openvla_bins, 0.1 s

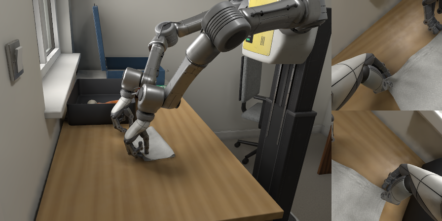R -171 81 1217, 31 83 46, -89 42 -16, 11, tips 16 37 134, 25 64 135, 7 64 135, -11 43 71. L -86 159 1026, 33 84 43, 91 -40 8, 7, tips 17 -39 134, 25 -62 135, 7 -62 135, -11 -44 71. Base. Camera 551, 5 -93 -36

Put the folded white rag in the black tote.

126 127 127 126 126 131 37 129 129 129 128 127 128 128 127 128 128 128 128 126 128 127 128 127 131 30 129 127 128 128 129 128 128 130 128 128 128 128 128 128 128
